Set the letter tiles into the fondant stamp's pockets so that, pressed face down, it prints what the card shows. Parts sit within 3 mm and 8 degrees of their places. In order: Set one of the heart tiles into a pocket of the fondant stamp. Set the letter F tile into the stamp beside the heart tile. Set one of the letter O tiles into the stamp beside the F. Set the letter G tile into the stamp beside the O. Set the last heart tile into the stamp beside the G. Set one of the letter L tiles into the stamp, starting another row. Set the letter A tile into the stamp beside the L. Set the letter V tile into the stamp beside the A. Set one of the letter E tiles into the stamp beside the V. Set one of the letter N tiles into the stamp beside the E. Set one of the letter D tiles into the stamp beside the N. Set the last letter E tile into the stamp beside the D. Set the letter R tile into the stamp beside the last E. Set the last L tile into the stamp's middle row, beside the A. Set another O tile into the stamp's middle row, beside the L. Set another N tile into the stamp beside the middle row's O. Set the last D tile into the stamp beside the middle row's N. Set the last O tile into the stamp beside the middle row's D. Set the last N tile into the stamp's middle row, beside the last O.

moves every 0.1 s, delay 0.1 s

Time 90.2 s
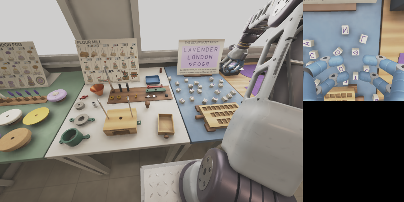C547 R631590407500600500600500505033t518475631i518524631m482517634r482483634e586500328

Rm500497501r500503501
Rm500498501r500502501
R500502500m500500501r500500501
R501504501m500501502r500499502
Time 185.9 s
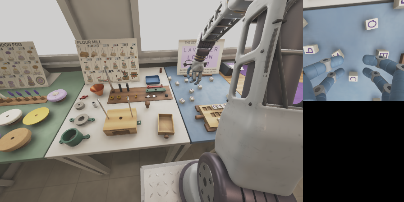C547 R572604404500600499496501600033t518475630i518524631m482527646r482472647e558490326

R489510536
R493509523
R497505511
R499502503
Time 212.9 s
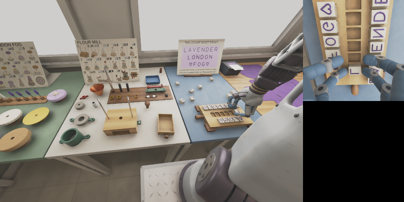C547 R617610339500600500490500600033t518475630i518524631m482525647r482479647e577475292

hold
Rm500504501
Rm500503501
hold
Rm500502501
hold
Rm500502501
hold
R500499500m500503501
R500491500
R501483502m500503500
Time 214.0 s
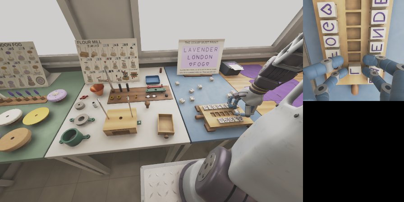C547 R617609339500600500490500600033t518475631i518524631m482526648r482479647e577475292

R505486510m500501499r500499500
R511495522
R518499537500501500500m500500499r500498500
R524500550500502500500
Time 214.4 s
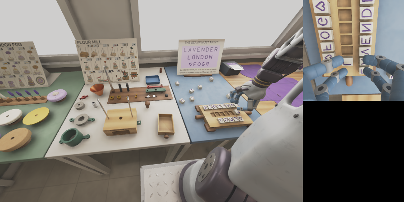C547 R621604346500600500490500600033t518475631i518524631m482528648r482479647e576475292

R528501558500502500500m500500499
R529501560500502500500
R528503556500502500500
R524507549
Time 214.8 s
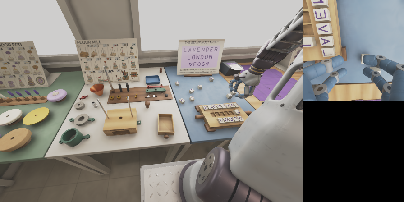C547 R633605370499600500494500600033t518475630i518524631m482528647r482478647e585485308

R518509536501501499500
R511509523
R505506511
hold
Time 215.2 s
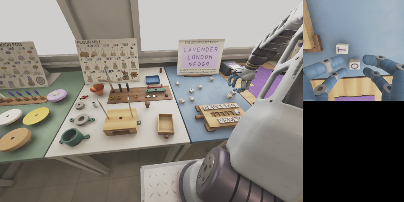C547 R640608384500600500495500600033t518475630i518524631m482528647r482477647e591496319

hold
hold
R501506499
R501512498
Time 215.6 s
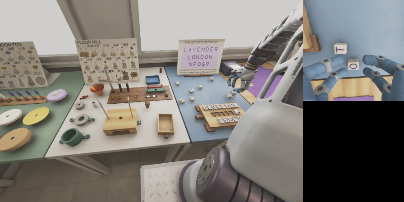C547 R640609384500600500495500600033t518475630i518524631m482528647r482477647e592496319

R500514499
R500511500
R500508500
R500505499
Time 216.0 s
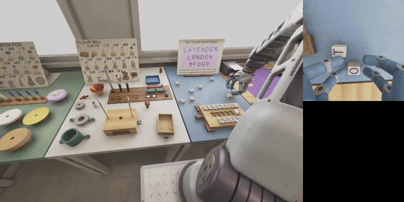C547 R640614384500600500495500600033t518475630i518524631m482528647r482477647e593498321

hold
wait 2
Rm500496501r500504500
hold
Rr500504500
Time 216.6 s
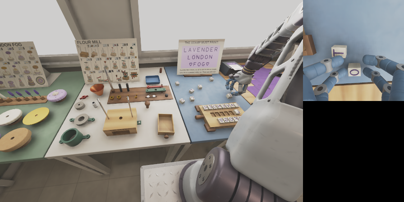C547 R640615384500600500495500600033t518475630i518524631m482528647r482478647e593499321

Rm500495500r500504500
Rm500494499
Rm500494499
Rm500493498r500505499
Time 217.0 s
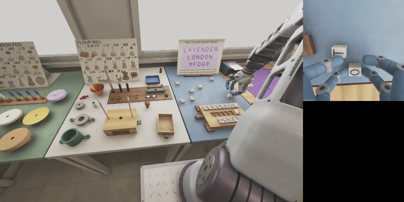C547 R640615384500600500495500600033t518475631i518524631m482523648r482482647e593499321

Rm500493498r500507498
Rm500493498
hold
hold
R500489500
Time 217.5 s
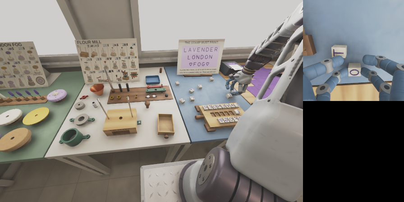C547 R640615384500600500495500600033t518475631i518524631m482522647r482482647e593499321

R499478499
R493473490
R486476478
R477481463499499501500
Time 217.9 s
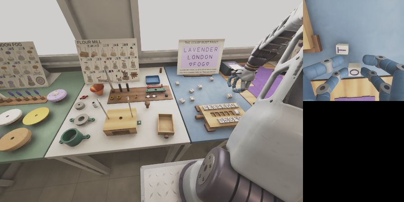C547 R639608382500600500495500600033t518475630i518524631m482522647r482482647e591494318

R468491451498498501500
R463496443498497502500
R462499441496497504500
R465501444494498507500
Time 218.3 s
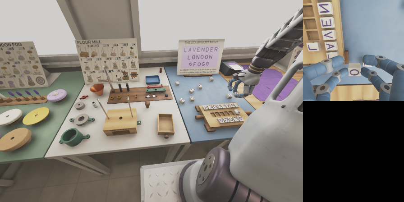C547 R626602362499600499492501600033t518475630i518524631m482522647r482482647e581481304

R470503451493498508500
R478503465494498507500
R486504478495499505500
R494507490
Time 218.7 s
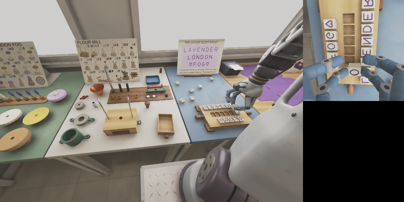C547 R612603342490599491488508599033t518475630i518524631m482522647r482482647e576475294

R498509497
R500507500499500501500
R500502500
hold
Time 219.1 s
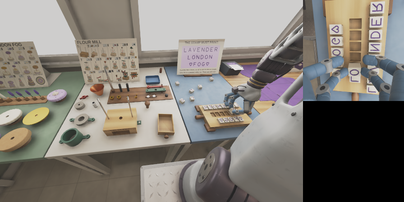C547 R611606339487598488488510599033t518475630i518524631m482522647r482482647e577476295

hold
R501503500
R502505501499500499500
R502503502
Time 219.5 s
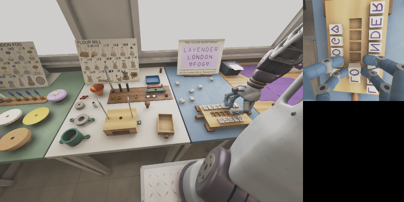C547 R611606339487598488488511599033t518475630i518524631m482522647r482482647e577476296

R502501502
R501502501501500499500
R500503499502500498500
R498503498505500495500
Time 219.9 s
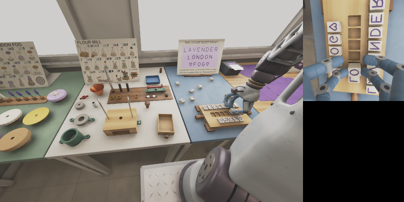C547 R611608339488598487488511599033t518475630i518524631m482521647r482481647e578477297

R497504497507500493500
R497504497506500493500
R498503498505500494500
R499501499504500496500
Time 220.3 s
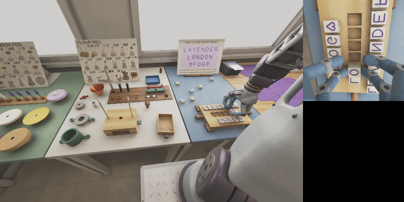C547 R611609338497600495489504599033t518475630i518524631m482521647r482481647e574474293

hold
R500500500
hold
Rm500504500r500496500
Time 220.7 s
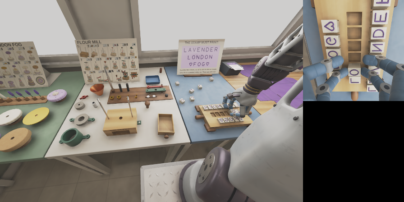C547 R610609338500600499489501599033t518475631i518524631m482521647r482481647e573474291

hold
hold
Rm500503500r500497500
Rm500501500r500499500
hold
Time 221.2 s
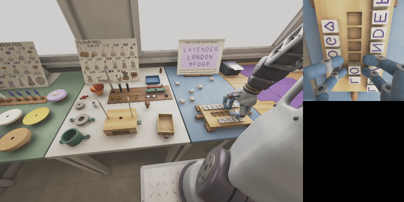C547 R610609338500600499489501599033t518475631i518524631m482525647r482478647e573474292

hold
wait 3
R500491500
R500483502
R501486512
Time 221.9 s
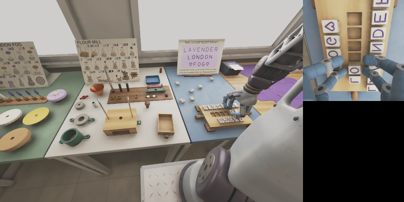C547 R610608338500600499489501599033t518475630i518524631m482525647r482477647e572473291

R502494526
R504499544r500500499
R505500559500501500500
R506501568500502500500
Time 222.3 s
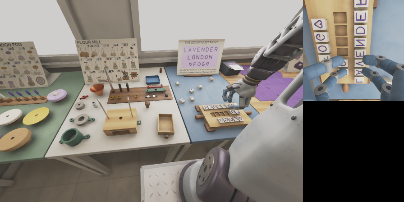C547 R612604349500600499489501599033t518475630i518524631m482525647r482477647e573475295

R506500571501502500500m500501500
R506500573501502500500
R506500573
R506501572501501500500
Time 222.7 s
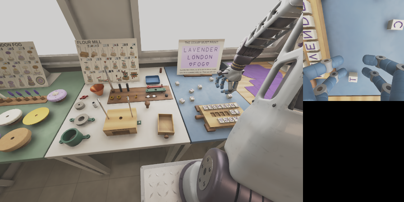C547 R614604380500600498492502600033t518475630i518524631m482526647r482477646e577486314

R506501571502502500500
R506504566
R505507559501501500500
R504509543501501500500
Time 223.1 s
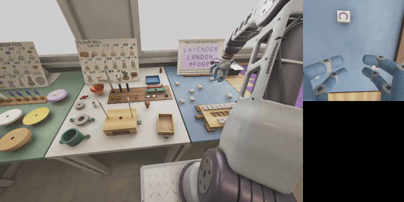C547 R617605411500600499494501600033t518475630i518524631m482526647r482477646e581503333

R503510527
R501506513
hold
R500499500
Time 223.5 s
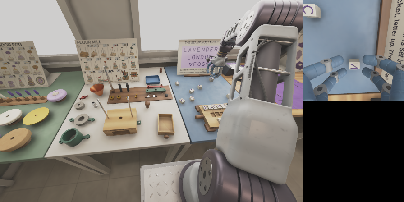C547 R618609424500600499495501600033t518475630i518524631m482526647r482477646e582516342

hold
R501501500
R501507499500501500500
R501512499
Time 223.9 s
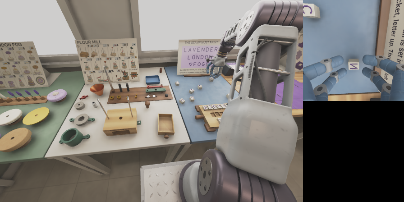C547 R618609424500600500495500600033t518475630i518524631m482526647r482477646e583516342

R501513499
R501511500
R500507500
R500504500
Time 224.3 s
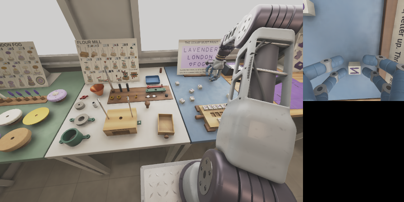C547 R619614424500600500496500600033t518475630i518524631m482526647r482477646e583517343

R500502500
hold
hold
Rm500495500r500503501
hold
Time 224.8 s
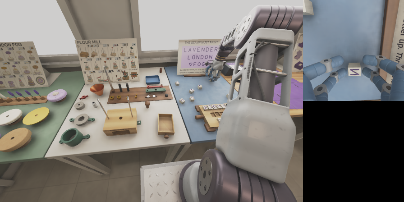C547 R619615424500600500496500600033t518475630i518524631m482526647r482477646e583518343

Rr500504500
Rm500495499r500505499
Rm500495499r500505499
Rm500495499r500506499
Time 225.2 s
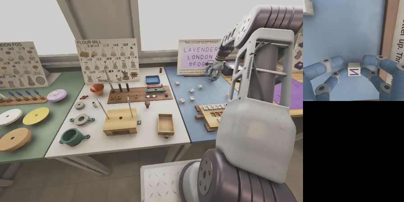C547 R619615424500600500496500600033t518475631i518524631m482522647r482480647e583518343

Rm500495499
Rr500506498
Rm500494499r500507498
hold
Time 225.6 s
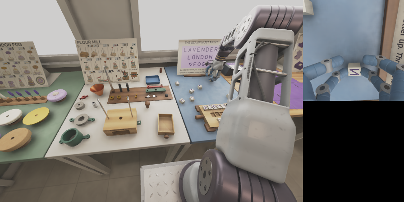C547 R619615424500600500496500600033t518475631i518524631m482522647r482481647e583518343

hold
R500489500
R499479498
R498473488
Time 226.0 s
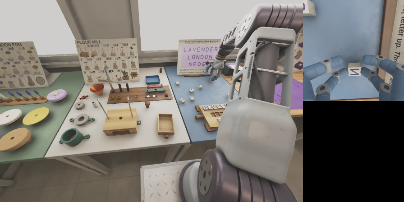C547 R619612424500600500496500600033t518475631i518524631m482522648r482482647e583517343

R496475474
R493480456
R490490441500499501500
R489495432499499501500
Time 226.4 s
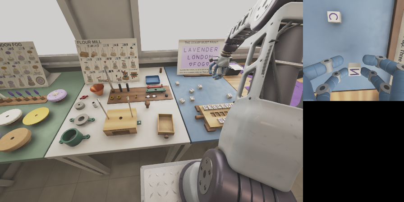C547 R616603409500600500495500600033t518475631i518524631m482522648r482482647e580503333

R489498429498499501500
R488500428498499502500
R488500427497499503500
R488499427496498503500
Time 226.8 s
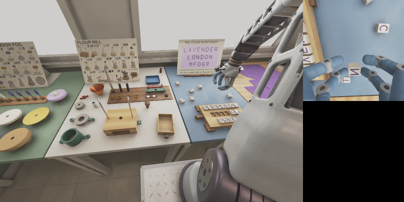C547 R611602378498600499494501600033t518475631i518524631m482522648r482482647e576485314

R489499429495498504500
R490501435494499505500
R492503443494499506500
R494505458495499505500
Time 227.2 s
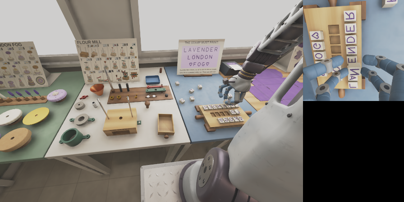C547 R606602348492599493491507599033t518475631i518524631m482522648r482482647e572475297

R496505473496499504500
R498507487
R500508497
R501507501499500500500
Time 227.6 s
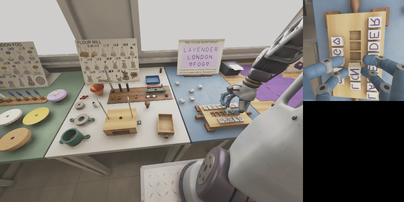C547 R604605338487599489490510599033t518475631i518524631m482522648r482482647e573474293

hold
R500500500
hold
hold
R501501500500501500500
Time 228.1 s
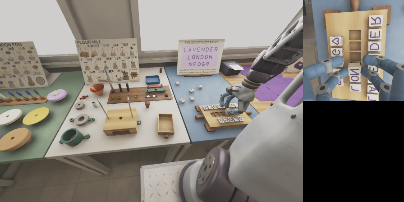C547 R604606338487598488490511599033t518475631i518524631m482522648r482482647e573475294

R502502500501502501500
R502503500
R501503500
R501502502
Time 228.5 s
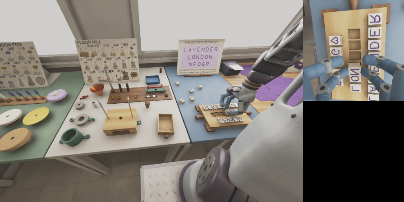C547 R605607338486598489492510599033t518475631i518524631m482522648r482482647e574475294

R501501502
R500502501501500499500
R499503500503500497500
R498504498505500495500
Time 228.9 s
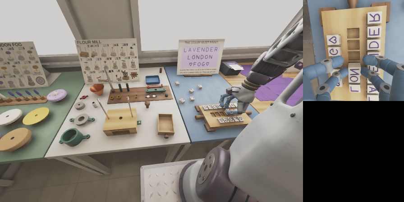C547 R605608339487599490492509599033t518475631i518524631m482522648r482482647e575475295

R497504497507500493500
R498503497507500492500
R498502498505500493500
R499501499503500497500
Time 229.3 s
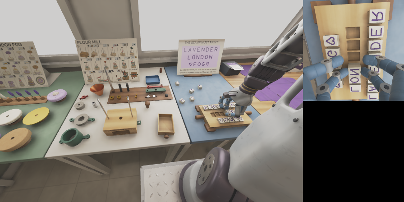C547 R604609338498600499492501600033t518475631i518524631m482522648r482482647e571473291

hold
hold
hold
Rm500504500r500496500
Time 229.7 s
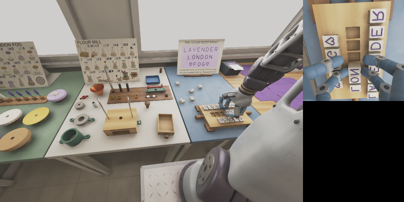C547 R604609338499600501492499600033t518475631i518524631m482522648r482482647e570472290

hold
Rr500497499
Rm500503500r500497500
Rm500501499r500499500
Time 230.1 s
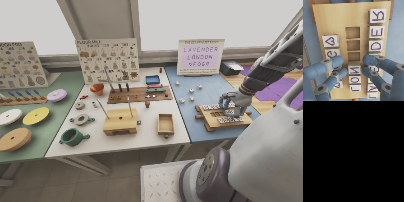C547 R604609338499600501492499600033t518475631i518524631m482525648r482479647e570472290

hold
hold
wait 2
R499491500
R498483500500501500500
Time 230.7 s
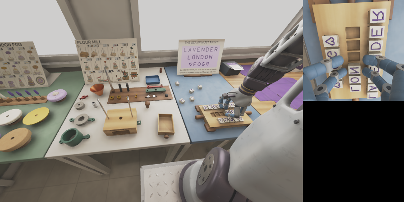C547 R604609338499600501492499600033t518475630i518524631m482526647r482478647e570472290

R493486505500509500500
R486495510500519500500
R477499517499532500500
R469500522499543500500
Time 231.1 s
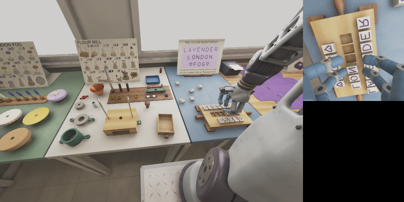C547 R599604341499600501513499599033t518475630i518524631m482526647r482478647e566471287

R467500524500548500500
R468500524500550500500
R469500523500550501500
R469500522500550501500
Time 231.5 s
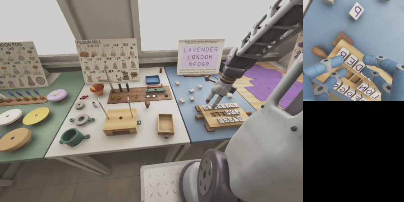C547 R585604351500600500575500566033t518475631i518524631m482526647r482478647e561471292

R470500521500551501500
R470501519500551500500
R470500518500552500500
R469500517500552500500
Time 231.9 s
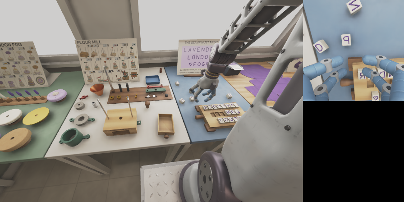C547 R572604360500600500600500496033t518475631i518524631m482526647r482478647e557473297

R470502515500550500500
R471505513501547500500
R476508510501540501500
R483510507500528501500
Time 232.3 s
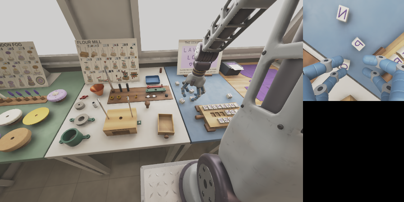C547 R559606367501600500572500430033t518475631i518524631m482526647r482478647e552474301

R490509504500516500500
R495504502500507500500
hold
hold
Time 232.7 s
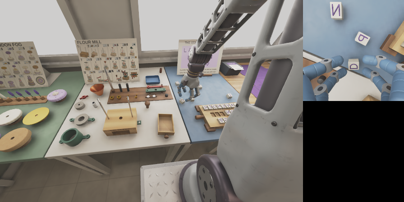C547 R556609368500600500555500417033t518475631i518524631m482526647r482478647e550476305

R500507500
R499513500500501500500
R499514500
R500510500
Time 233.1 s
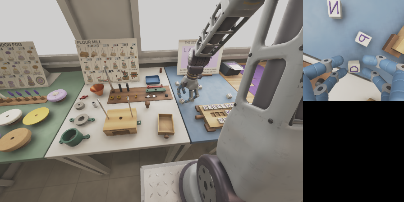C547 R555612368500600500554500416033t518475631i518524631m482526647r482478647e551477307

R500507500
R500504500
hold
hold
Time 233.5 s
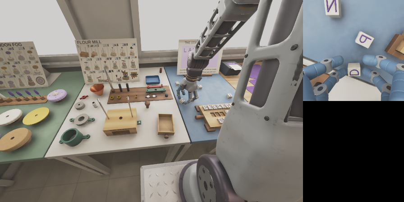C547 R555615368500600500554500416033t518475631i518524631m482526647r482478647e551478309

R500500500
hold
Rm500496500r500504500
hold
Rr500504500
Rm500496500r500504500
Rm500496500r500505499
Rr500505499
Rm500496500r500506498
